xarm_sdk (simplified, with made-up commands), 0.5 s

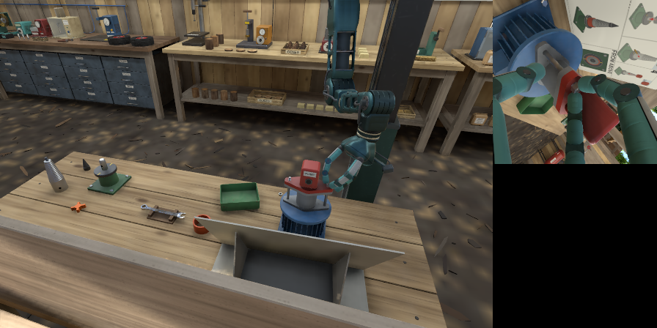R 17 412 205, 47 50 -72, 50 52 69, 33, tips 0 -46 152, 12 7 152, -13 7 154. Base. Camera 50 1076 692, 27 -78 -56, -95 -32 -1
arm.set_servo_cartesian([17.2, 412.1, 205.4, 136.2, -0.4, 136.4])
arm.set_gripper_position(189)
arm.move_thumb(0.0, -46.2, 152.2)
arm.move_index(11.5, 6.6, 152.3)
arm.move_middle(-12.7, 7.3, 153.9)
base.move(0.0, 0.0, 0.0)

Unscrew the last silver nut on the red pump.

arm.set_servo_cartesian([15.3, 416.6, 214.2, 136.1, 0.0, 104.6])
arm.set_gripper_position(191)
arm.move_thumb(0.0, -46.0, 152.2)
arm.move_index(12.7, 7.2, 152.8)
arm.move_middle(-12.6, 6.7, 151.6)
base.move(0.2, 0.0, 0.0)
